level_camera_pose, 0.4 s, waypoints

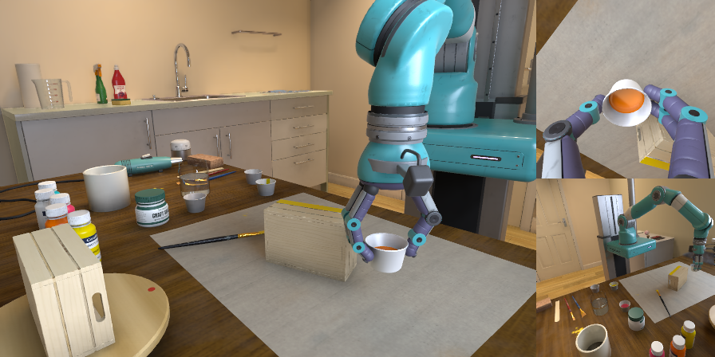R 131 191 375, 0 100 1, -100 0 2, 37, tips 0 -26 122, 10 25 123, -10 26 123. Camera 994, -1 27 96, 100 3 0
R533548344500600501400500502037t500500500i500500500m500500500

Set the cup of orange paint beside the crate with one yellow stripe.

R533552344499600500400499502022t500505499i500496499m500495499
